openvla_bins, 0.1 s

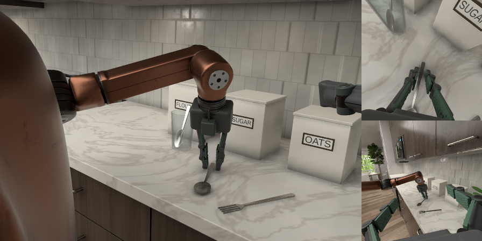R 215 -48 356, -32 -19 93, 93 -26 27, 138. L 83 108 865, 6 80 60, 97 10 -23, 22. Camera 352, 4 -96 -26

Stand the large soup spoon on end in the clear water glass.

128 128 128 128 128 128 255 128 129 128 128 128 128 0
